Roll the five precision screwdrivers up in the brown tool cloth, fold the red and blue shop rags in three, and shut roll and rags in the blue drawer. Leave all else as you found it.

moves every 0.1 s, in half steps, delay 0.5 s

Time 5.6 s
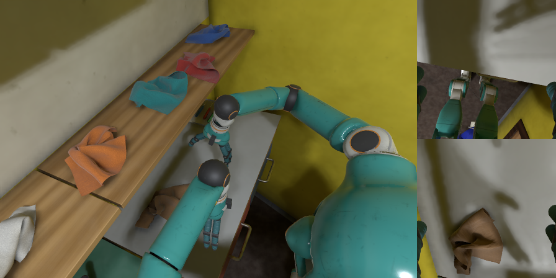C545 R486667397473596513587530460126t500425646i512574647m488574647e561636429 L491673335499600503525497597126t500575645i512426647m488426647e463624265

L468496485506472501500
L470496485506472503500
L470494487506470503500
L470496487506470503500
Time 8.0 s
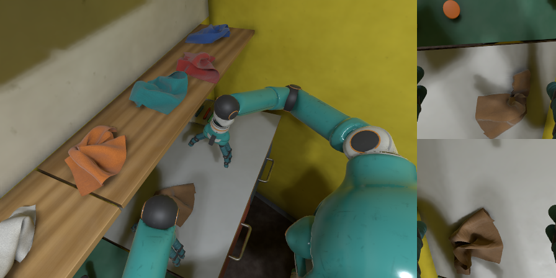C545 R486667397473596513587530460126t500425646i512574647m488574647e561636429 L450668316474596513415471544126t500575645i512426647m488426647e462622235

R496504497t500509500i500491500m500491500 L500500500
R491508491498504500500t500512500i500488500m500488500
R487512482496508499500t500511500i500489500m500489500
R482518473496512501500t500508499i500490499m500490499e476504488
R480520471496514501500t500506500i500489500m500489500e475494490
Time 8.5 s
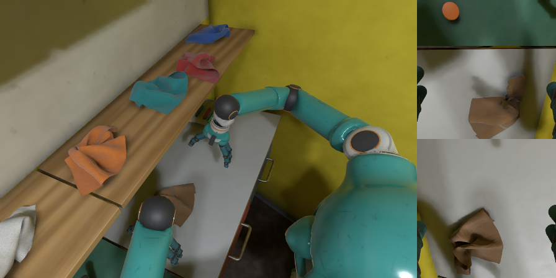C545 R486667398473596513587530460126t500425646i512574647m488574647e561636429 L449667316473596512413471540126t500575645i512426647m488426647e462622235

R478520470496514499500t500506500i500489500m500489500e474494488
R480520471496514499500t500506500i500488500m500488500
R480520471496514501500t500507500i500489500m500489500
R480522471494514501500t500508500i500489500m500489500
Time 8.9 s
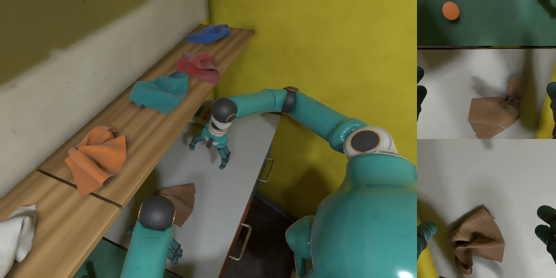C545 R484669395474596512585529456106t500438646i512561647m488561647e559637428 L449667316473596512413471540126t500575645i512426647m488426647e462622235

R478520470494514499500t500509500i500488500m500488500
R479520468496514499500t500509500i500488500m500488500 L500500500
R479522468496514501500t500509500i500488500m500488500
R480522471496514501500t500509500i500488500m500488500
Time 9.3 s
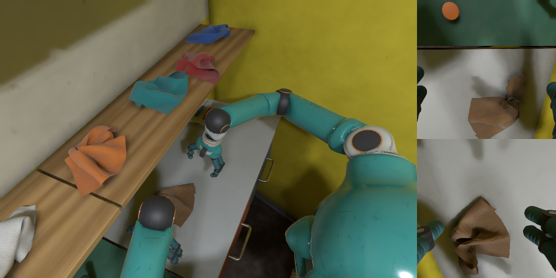C545 R480674388475596512580528446084t500445646i512547647m488547647e553637425 L449667316473596512413470540126t500575645i512426647m488426647e462622235

R480522473496514499500t500511500i500494500m500494500
R480520471496512499500t500512500i500495500m500495500
R480520471496514499500t500512500m500498500
R480518473496514499500t500503499i500496499m500496499
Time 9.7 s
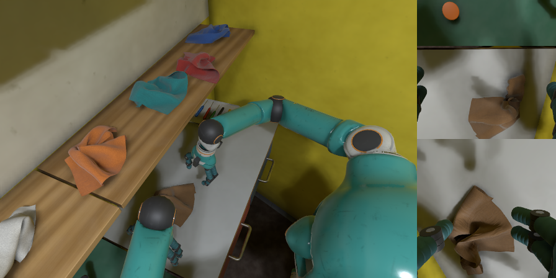C545 R476678382476596511574526437060t500456646i512533647m488533647e547641421 L449667316473596512413471540126t500575645i512426647m488426647e462622235

R480516475494514497500t500510496i500491497m500491497
R479516476495512495500t500504499i500498499m500498499
R479514478495512493500t500510498i500495499m500495499
R481514481495514493500t500499502i500505502m500505502
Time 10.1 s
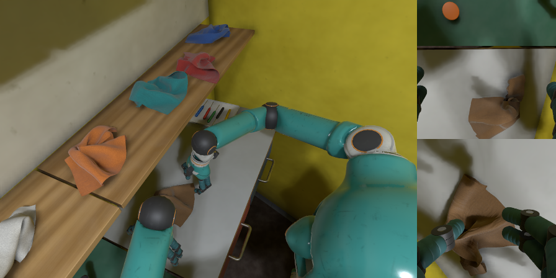C545 R471683375477597511567523430038t500469646i512524647m488524647e541644416 L449667316473596512413471540126t500575645i512426647m488426647e462622235

R481514481493514493500
R481514481493514493500i500505501
R481512481495514493500m500502500
R481514481495514493500
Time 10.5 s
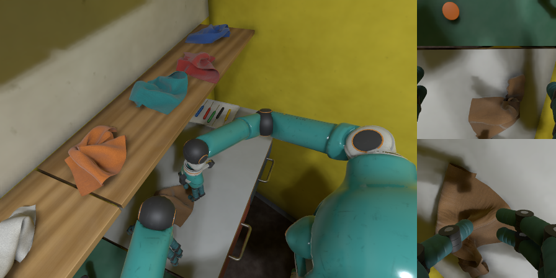C545 R467687370481598510560519422024t500477644i512518645m488519645e536646410 L449667316473596512413471540126t500575645i512426647m488426647e462622235

R479514480495512493500
R481514481495512493500
R481514481495514493500
R481514481493514493500
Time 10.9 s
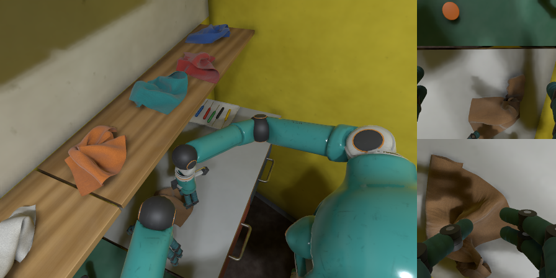C545 R463689366488599507552512416029t500477645i512522647m488522647e531647404 L449667316473596512413471540126t500575645i512426647m488426647e462622235

R479512480493514493500
R482510483495512493500
R488508488497508495500
R493506493498504498500
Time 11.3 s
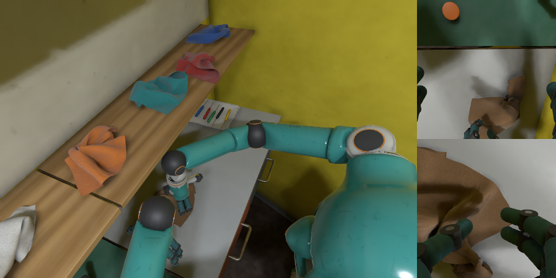C545 R459693362494600504544507411030t500476646i512523647m488523647e526647398 L449667316473596512413471540126t500575645i512426647m488426647e462622235

hold
R500500500
hold
hold
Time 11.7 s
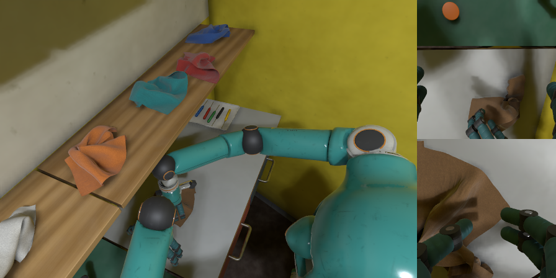C545 R455695358500600500536500407030t500476646i512523647m488523647e522647391 L449667316473596512413471540126t500575645i512426647m488426647e462622235

R500504502
R500508502
R499516504
R497520506
R497522506
R499524504
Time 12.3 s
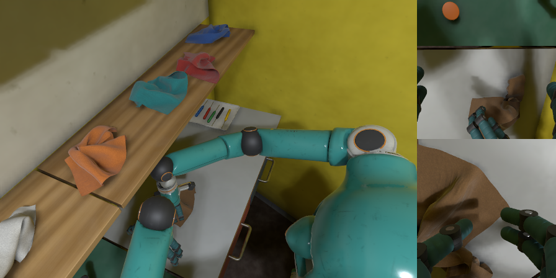C545 R455696357500600500535500406030t500476646i512523647m488523647e522647389 L449667316473596512413471540126t500575645i512426647m488426647e462622235

R500524502
R500524502
R500520500
R500516500
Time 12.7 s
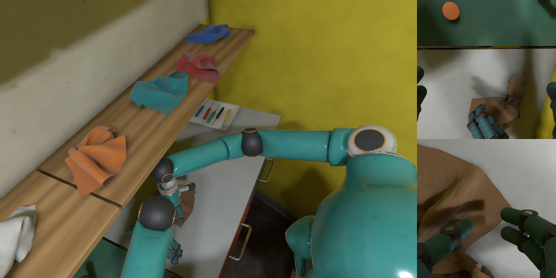C545 R455699358500600500535500406030t500476646i512523647m488523647e522648389 L449667316473596512413471540126t500575645i512426647m488426647e462622235

R500510500
R500504500
hold
hold
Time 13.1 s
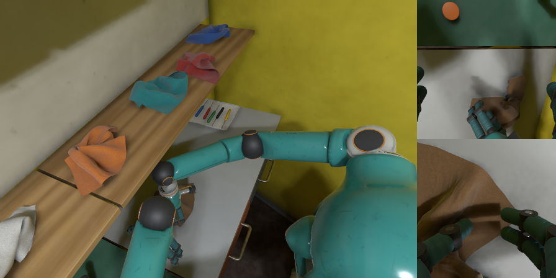C545 R454704359500600500535500406030t500476646i512523647m488523647e523651389 L449667316473596512413471540126t500575645i512426647m488426647e462622235

Rt500501500m500499500
Rt500505500i500495500m500495500
hold
Rt500505500m500495500
Rt500505500i500496500m500495500
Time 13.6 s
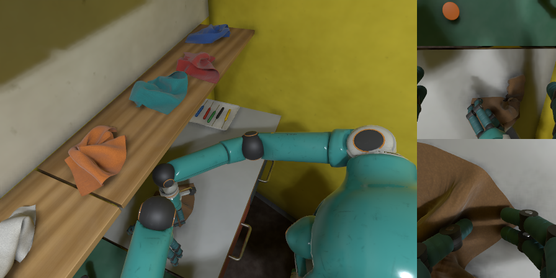C545 R454705359500600500535500406030t500476646i512523646m488523647e523651389 L449667316473596512413471540126t500575645i512426647m488426647e462622235

Rt500505500i500496500m500495500
Rt500505500i500496500m500495500
Rt500505500i500496500m500495500
Rt500505500i500496500m500495500
Rt500506500i500496500m500495500
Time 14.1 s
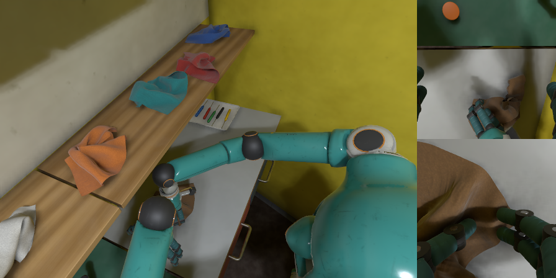C545 R454705359500600500535500406020t500481646i512519646m488518647e523651389 L449667316473596512413471540126t500575645i512426647m488426647e462622235

Rt500506500i500496500m500495500
Rt500506500i500496500m500495500
Rt500506500i500495500m500495500
Rt500506500i500495500m500495500
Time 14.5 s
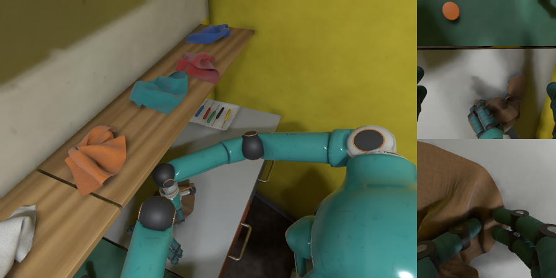C545 R454705359500600500535500406010t500486646i512514646m488512647e523651389 L449667316473596512413471540126t500575645i512426647m488426647e462622235

Rt500507499i500495500m500494499
Rt500502499i500493500
Ri500492499m500496498
Rt500510496i500493497m500493497
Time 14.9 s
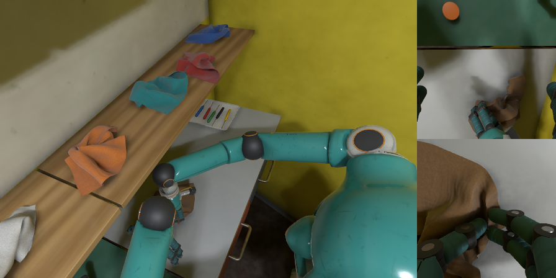C545 R454705359500600500535500406000t500492646i512510647m488507647e523651389 L449667316473596512413471540126t500575645i512426647m488426647e462622235

Rt500520490i500488493m500486493
Rt500528484i500482489m500480489
Rt500528483i500480489m500478488
hold
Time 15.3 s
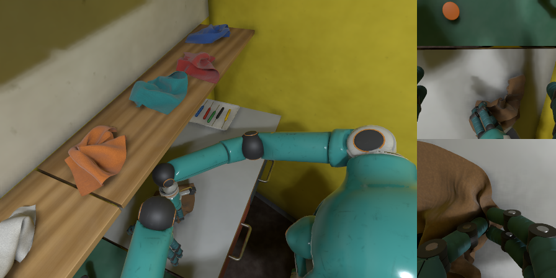C545 R454705358500600500535500406000t500492647i512508648m488506648e523651389 L449667316473596512413470540126t500575645i512426647m488426647e462622235

hold
R500504500
hold
hold
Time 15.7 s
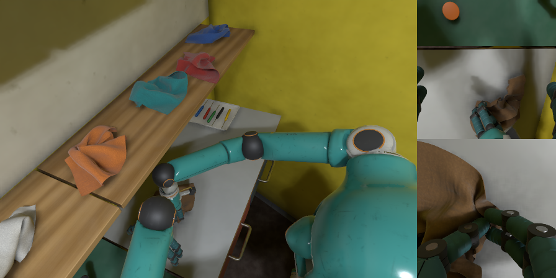C545 R454705358500600500535500406000t500495646i512506647m488505647e523651389 L449667316473596512413471540126t500575645i512426647m488426647e462622235

R500496500
R502488502
R501478504
R501470504
R501468504
R502468502
R502476502
R502484502
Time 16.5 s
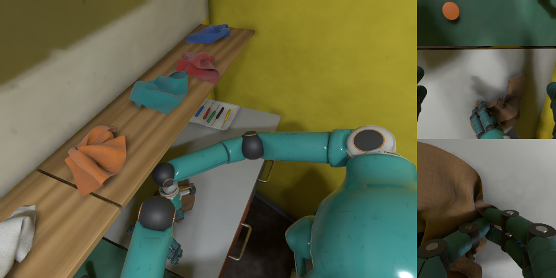C545 R455704359500600500535500406000t500495646i512505646m488505647e523651389 L449667316473596512413471540126t500575645i512426647m488426647e462622235

hold
R500498500
R500500500
hold
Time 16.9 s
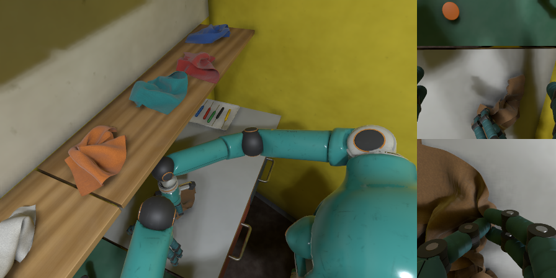C545 R455698359500600500535500406000t500495646i512505646m488505647e522648390 L449667316473596512413470540126t500575645i512426647m488426647e462622235

hold
R502496502503504507500
R505492505504506513500
R509490509507510519500
R510488512508512524500
R513484510508512526500
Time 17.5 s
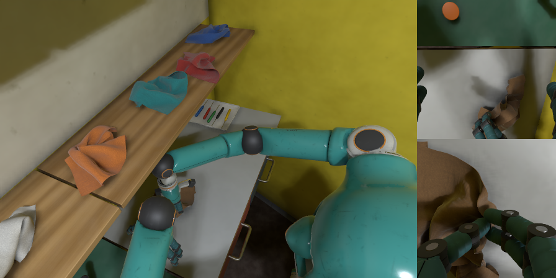C545 R455696360500600500535500406000t500495646i512505646m488505647e522647391 L449667316473596512413470540126t500575645i512426647m488426647e462622235

R513484510506512525500
R511486510508512526500t500525485
R510486512508514526500
R510486512508514526500
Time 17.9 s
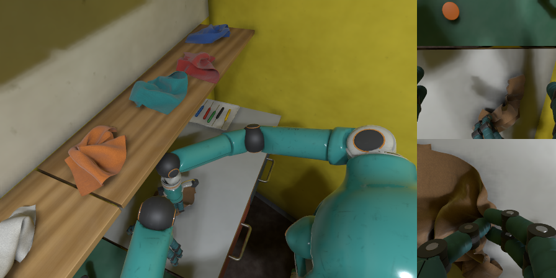C545 R456694361491600503531506405000t500495646i512505646m488505647e525649395 L449667316473596512413471540126t500575645i512426647m488426647e462622235

R510486512508514526500
R511482518504516523500
R512480526499518520500
R513476534495520519500
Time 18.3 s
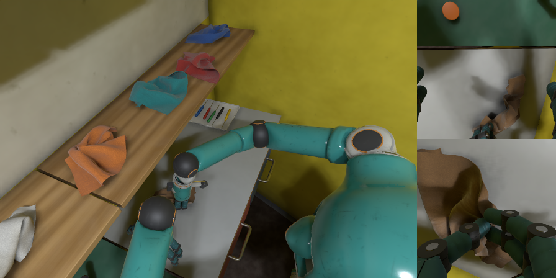C545 R458691363473596511520516403000t500495646i512506646m488505647e531651402 L449667316473596512413471540126t500575645i512426647m488426647e462622235

R514474539493522519500
R514470539493522519500
R512472538493522517500
R512474538491524517500
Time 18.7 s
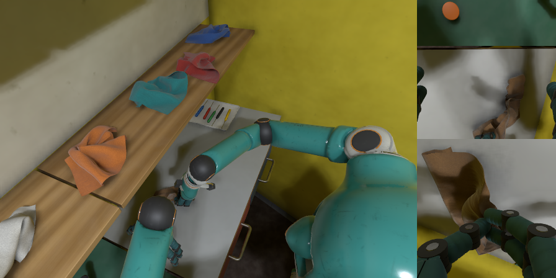C545 R459687366457588519505524403000t500496646i512506647m488505647e536653407 L449667316473596512413471540126t500575645i512426647m488426647e462622235

R512478538489524517500
R512484538488524512500
R512490540484524510500
R512492540482524509500
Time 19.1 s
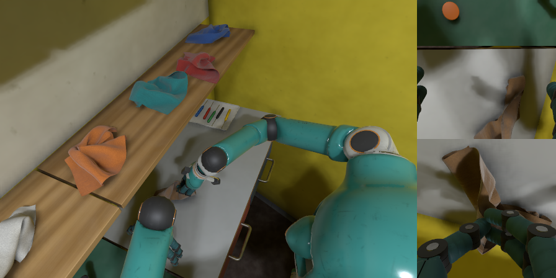C545 R462681374448582523487519403000t500496646i512506647m488505647e542654413 L449667316473596512413471540126t500575645i512426647m488426647e462622235

R512494540483524507500
R512494540485524508500
R512494538483524507500
R514496539483524507500
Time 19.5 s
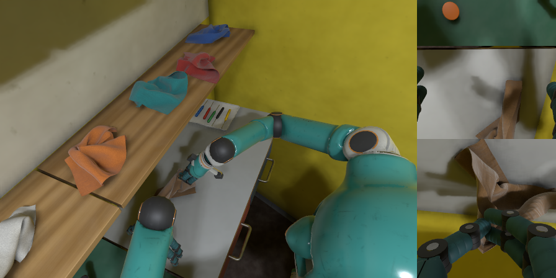C545 R465676383443578526469509405000t500496645i512506647m488505647e548656417 L449667316473596512413471540126t500575645i512426647m488426647e462622235

R514496541483524507500
R514502539483524507500
R514504539483524507500
R514506539483524507500
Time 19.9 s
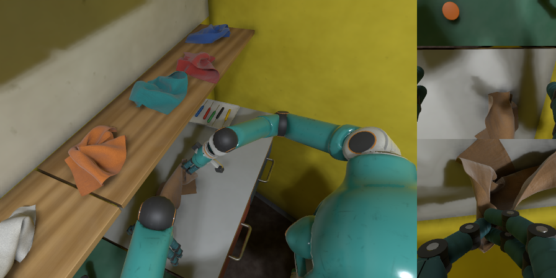C545 R467675391443578526452495412000t500496645i512506647m488504647e554657420 L449667316473596512413471540126t500575645i512426647m488426647e462622235

R514506541483524507500
R514508541483524505500
R514508541483524505500
R514508539483524507500
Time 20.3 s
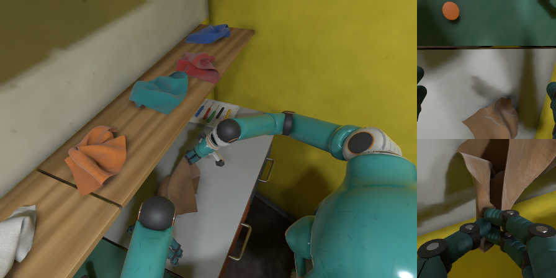C545 R470674400443578526438481424000t500496645i512506647m488504647e560660422 L449667316473596512413470540126t500575645i512426647m488426647e462622235

R512506536483522507500
R511506530485518504500
R509504522491514503500
R504502511496508501500
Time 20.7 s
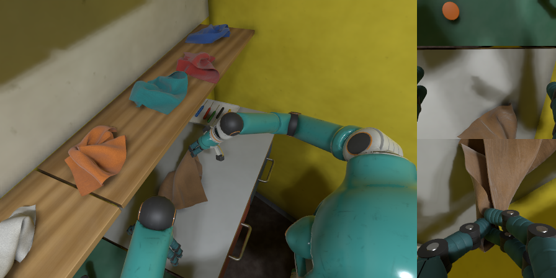C545 R473676408444579526427468439000t500496645i512506647m488504647e566662423 L449667316473596512413471540126t500575645i512426647m488426647e462622235

hold
hold
R498500500
hold
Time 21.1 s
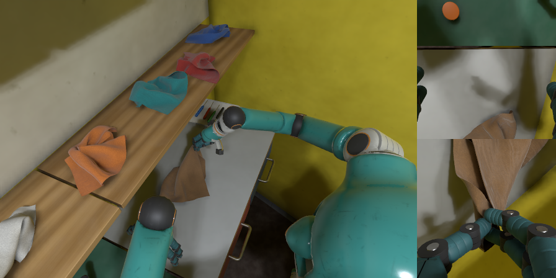C545 R476677416445580525420459456000t500496645i512506647m488504647e571665423 L449667316473596512413471540126t500575645i512426647m488426647e462622235

hold
R500500498 L500500498 B501499500
R501500494 L501500494 B501498500
R501500492 L501500492 B502497500
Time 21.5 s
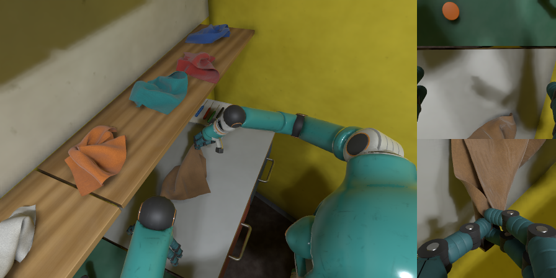C545 R476678417445580525419457459000t500496645i512506647m488504647e572665424 L449667316473596512413471540126t500575645i512426647m488426647e462622235

R502500490 L502500490 B503495500
R502500486 L502500486 B504494500
R503502484 L501500484 B504493500
R501500480 L501500480 B505491500
R502500476 L503500478 B506490500
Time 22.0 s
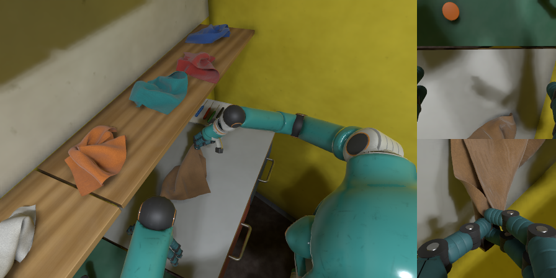C545 R476677417445580525419457459000t500496645i512506647m488504647e571665424 L449667316473596512413470540126t500575645i512426647m488426647e462622235

R502500476 L503500478 B507490500
R502502474 L502502474 B507489500
R502500472 L501502470 B507488500
R505500470 L503500468e509488467 B508487500
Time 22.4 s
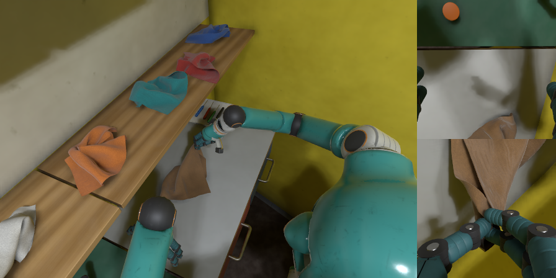C545 R476678417445580525419457459000t500496645i512506647m488504647e570665426 L449667316473596512413470540126t500575645i512426647m488426647e462622235

R505498470 L505498470 B508486500
R503500468 L503500468 B508486500
R503500468 L503500468 B509486500
R503500466 L503500466 B509486501
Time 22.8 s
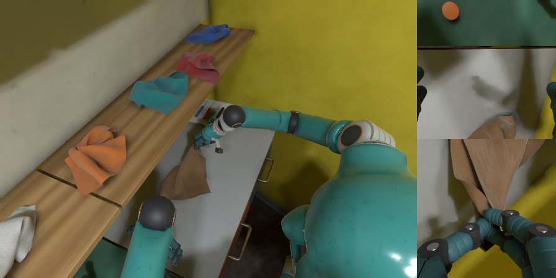C545 R476678417445580525419457459000t500496645i512506647m488504647e568666430 L449667316473596512413470540126t500575645i512426647m488426647e463621235

R503500466 L501500466 B509485501
R503502466 L503500468 B509486500
R503500468 L505500468 B508486500
R503500468 L503500468 B508486500
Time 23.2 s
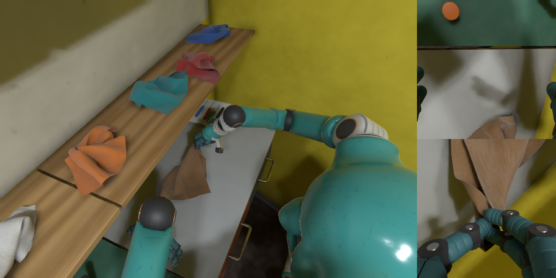C545 R476677417445580525419457459000t500496645i512506647m488504647e564668435 L449667316473596512413470540126t500575645i512426647m488426647e465620234

R505500470 L503500468 B508487500
R504500472 L502500472 B508488500
R502500472 L502502474 B507488500
R502500474 L502500474 B507489500
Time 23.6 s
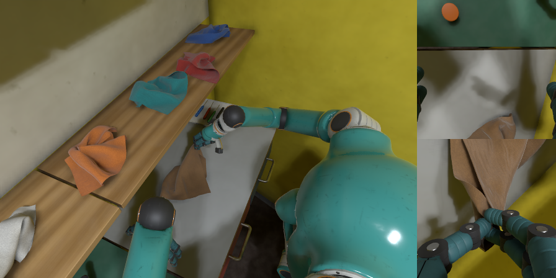C545 R476677417445580525419457459000t500496645i512506647m488504647e560669440 L448667316473596512413470540126t500575645i512426647m488426647e467618234

R503500478 L504500476 B506490500
R501500480 L503500478 B505491500
R501500482 L501500482 B504493500
R503500484 L502500486 B504494500
